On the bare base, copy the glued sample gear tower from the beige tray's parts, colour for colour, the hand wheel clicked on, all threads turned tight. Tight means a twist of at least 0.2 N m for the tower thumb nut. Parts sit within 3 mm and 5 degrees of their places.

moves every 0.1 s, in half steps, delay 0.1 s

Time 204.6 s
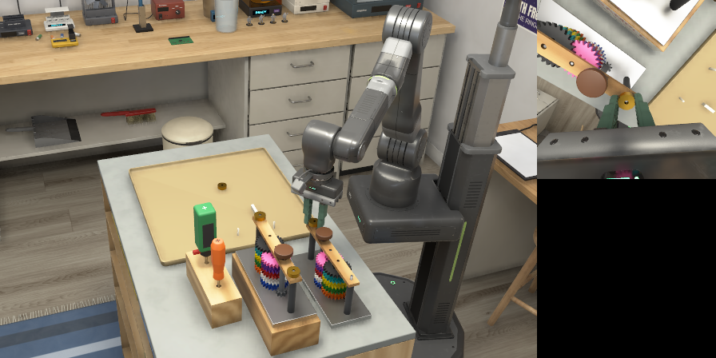C533 R536740571500600500418500557024e580641634

R496504501500610500500
R496504501500608500500
R496504501500608500500
R496504501500610500500
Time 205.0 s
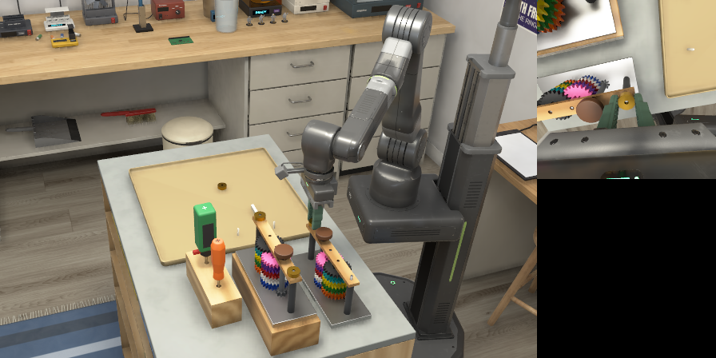C533 R536740571500600500485500599024e580641634

R496504501500610500500
R496504501500608500500
R496504501500608500500
R496504501500610500500
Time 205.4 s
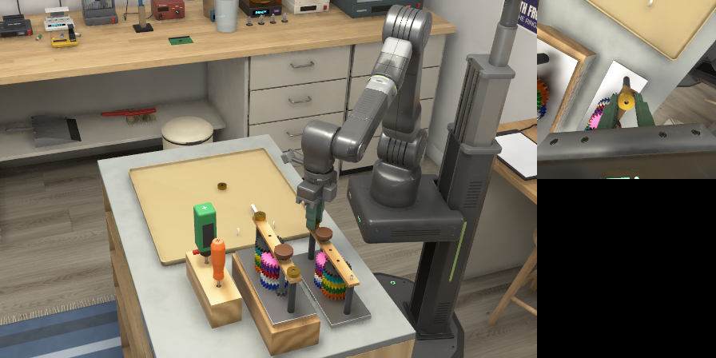C533 R536740571500600500562500578024e580641634

R496504501500610500500
R496504501502606500500
R496504501502594500500
R496504501500578500500
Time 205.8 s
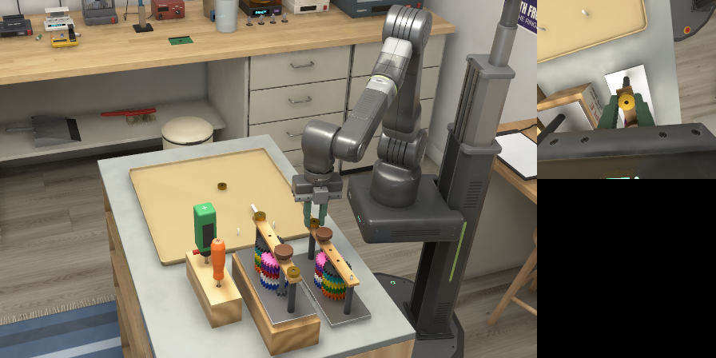C533 R536740571500600500600500508024e580641634

R496504501500546500500
hold
hold
R496504501500502500511
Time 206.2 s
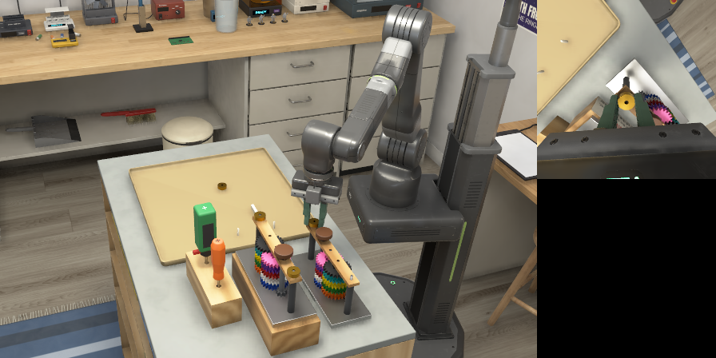C533 R536740571500600500596500472024e580641634

hold
hold
hold
R498502500500496500500
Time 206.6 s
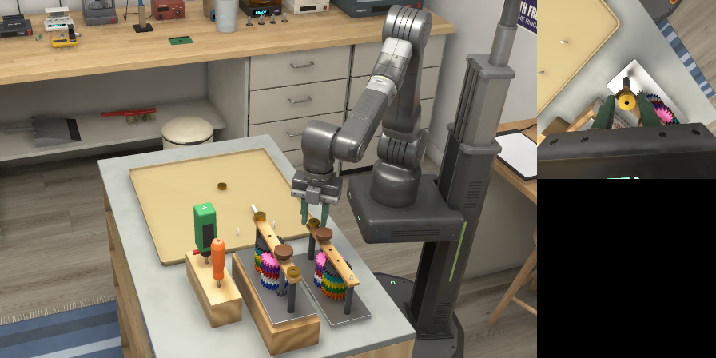C533 R535740571500600500596500471035e580641634

R498504500500484500500
R498504500500468500500
R498504500500450500500
R498504500500434500500
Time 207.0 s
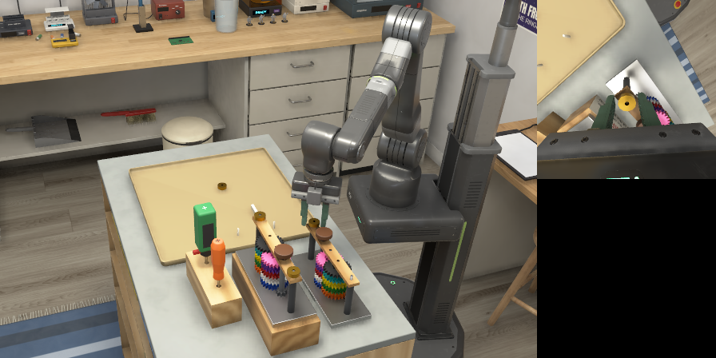C533 R535741571500600500599500484035e580641634

R498502500500418500500
R498502500500404500500
R498502500500398500500
R496502501500398500500
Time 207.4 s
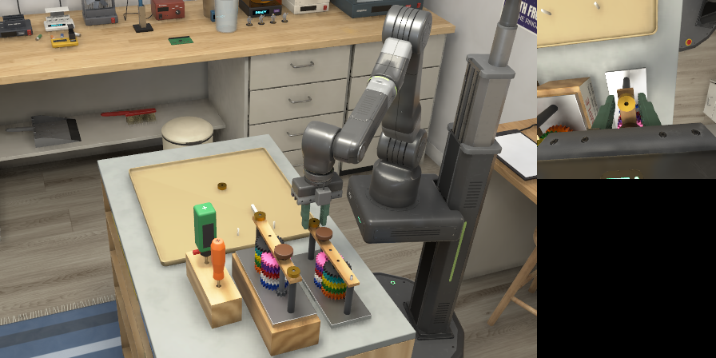C533 R536741571500600500590500543035e580641634

R496502501500400500500
R498502499500400500500
R498502499500398500500
R498502500502398500500
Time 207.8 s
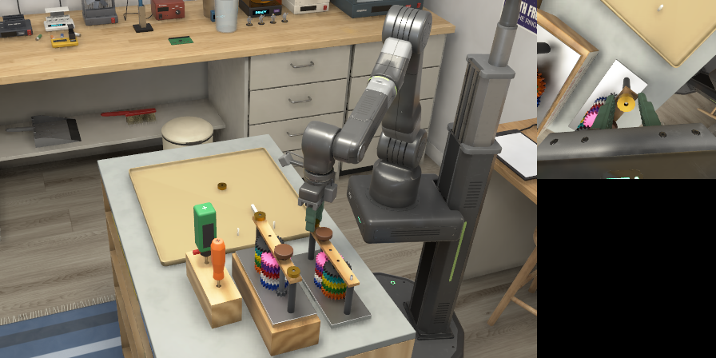C533 R535741571500600500534501594035e580641634

R498502500502398500500
R498502500500398500500
R496502501500398498500
R496500501500398498500
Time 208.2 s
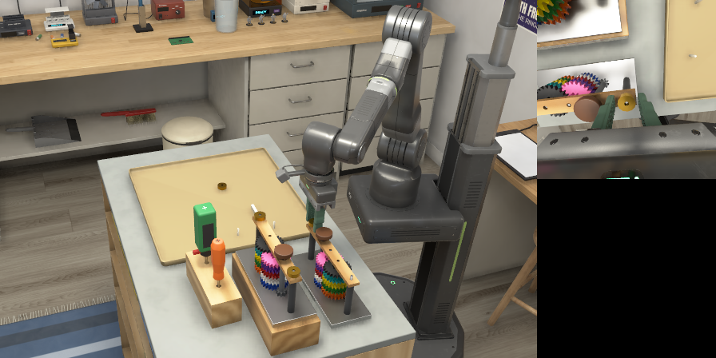C533 R536741571500600500458500591035e580641634

R498502499500398500500
R498502500500398500500
R498502500500398500500
R496502501500398500500
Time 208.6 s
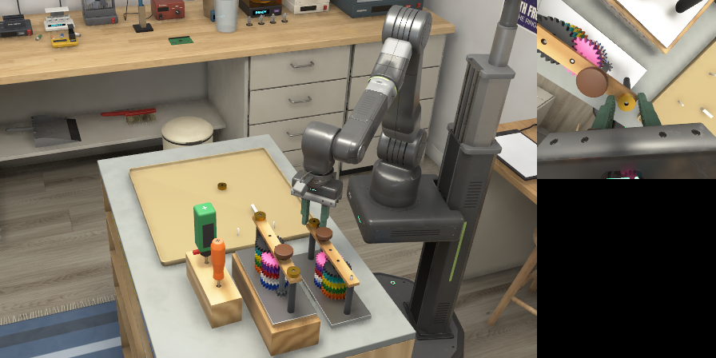C533 R536741571500600500406500534035e580642634

R498502500500398500500
R498502500500400500500
R498502500500400500500
R498502500500398500500
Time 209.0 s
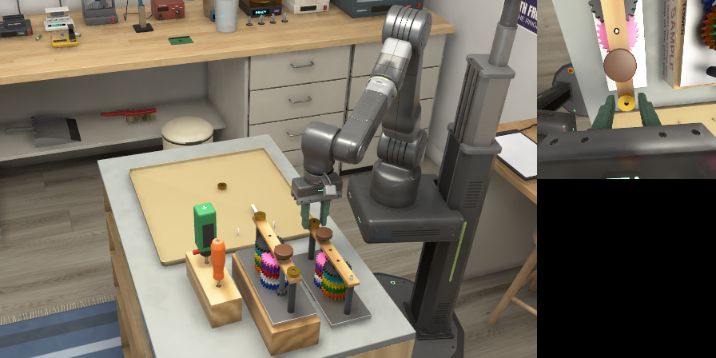C533 R536741571500600500409500459035e580642634

R498500499500398500500
R496500499500398500500
R496502501500398500500
R498502500500398500500
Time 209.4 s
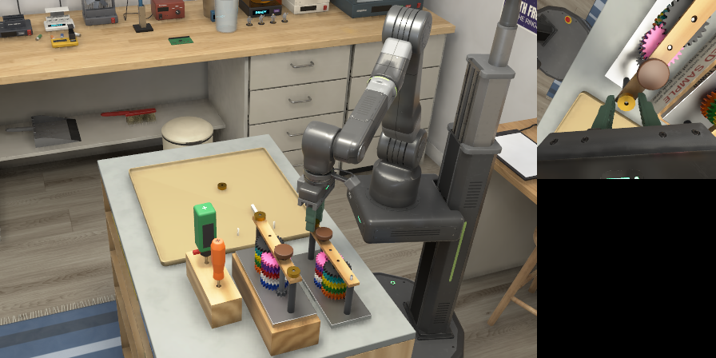C533 R535741571500600500465500406035e580642634

R498502500500398500500
R498502500500400498500
R496502501500412498500
R496502501500428500500
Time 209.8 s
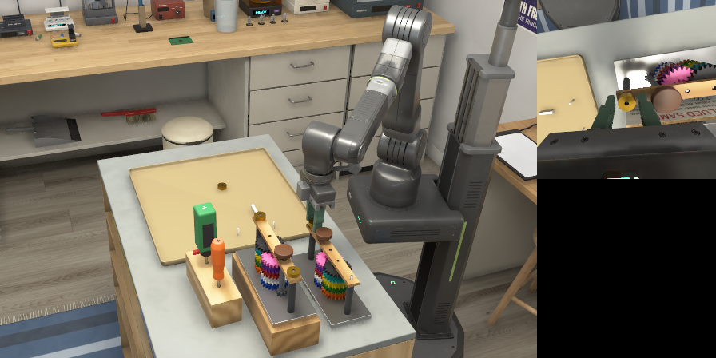C533 R536741571500600500540500408035e580642634

R498502499500458500500
hold
R498502500
hold
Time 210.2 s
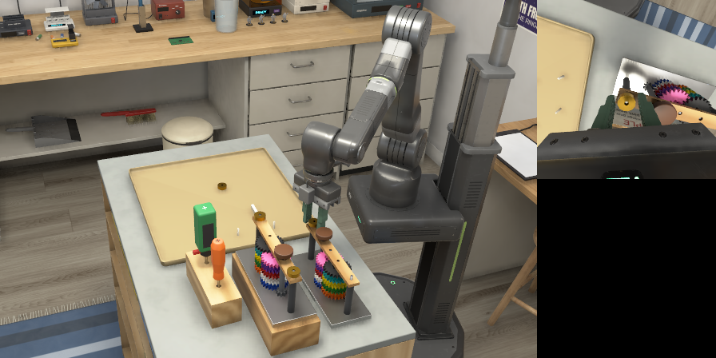C533 R535741571500600500569500427035e580642634

R498502500500500500465
hold
hold
hold
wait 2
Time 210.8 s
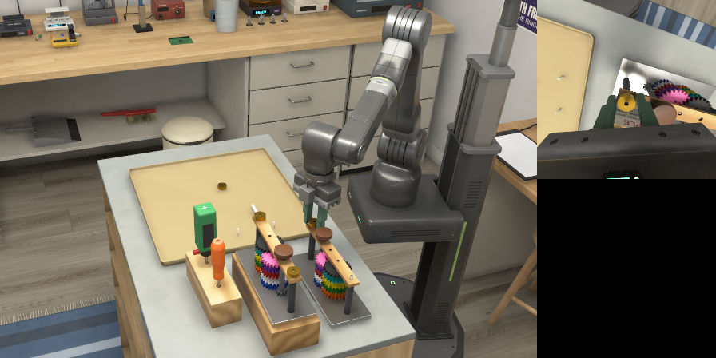C533 R536741571500600500569500427026e580642634

R496502501500506500500
R496502501500532500500
R496502501500560500500
R496500501500584500500
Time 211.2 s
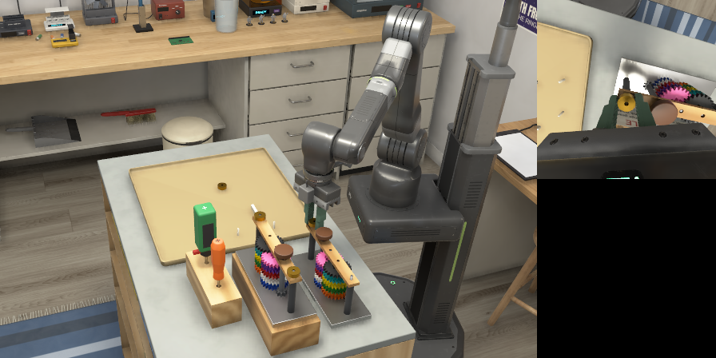C533 R536741571500600500561500421026e580642634

R496500501500598500500
R496500501500602500500
R496500501500604500500
R496500501500604500500
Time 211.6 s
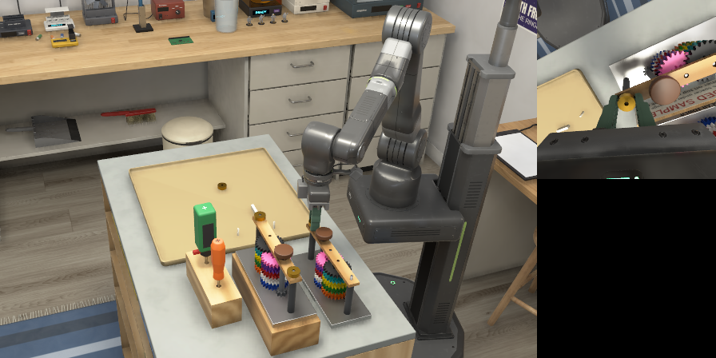C533 R536741571500600500495500400026e580642634

R496500501500604500500
R496500501500604500500
R496500501500606500500
R496500501500606500500
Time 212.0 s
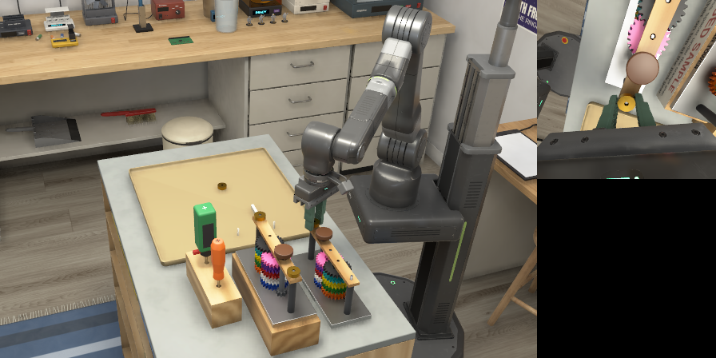C533 R536741571500600500425500434026e580642634

R496500501500604500500
R496500501502604500500
R496500501502604500500
R496500501500604500500
